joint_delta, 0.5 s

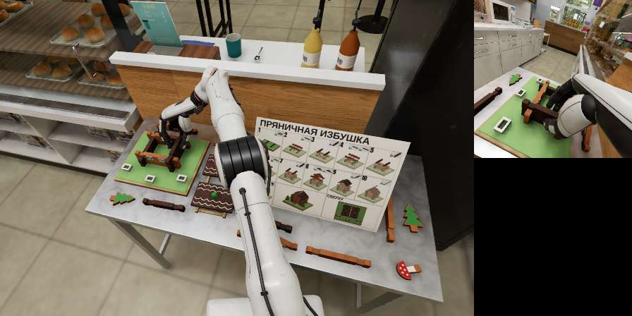R joints -11 61 47 23 89 -98, 716 325 87, -30 18 -93, 26 96 10, 25, tips 21 44 177, 34 89 178, 9 90 178, -14 57 92, -31 56 83. Torso joints 528. Base. Camera 60 41 837, 60 6 -80, -2 -100 -9

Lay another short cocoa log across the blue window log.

R502498501499502499499t500500500i500500500m500500500r500500501l501500502 B500500500
